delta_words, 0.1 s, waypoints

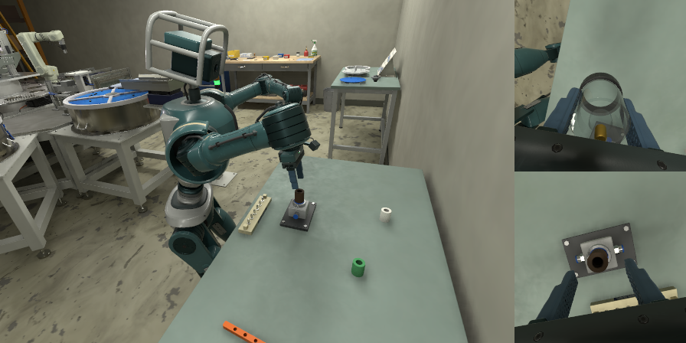R 113 491 801, 17 98 -8, -38 -1 -93, 62. L 122 468 1058, 0 100 0, 96 0 -27, 54. Base. Camera 645, -3 49 87, 100 5 0

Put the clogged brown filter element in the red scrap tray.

R down 7 away 1 tipaway 1 L right 1 near 1 cw 1 close 10 B500500500
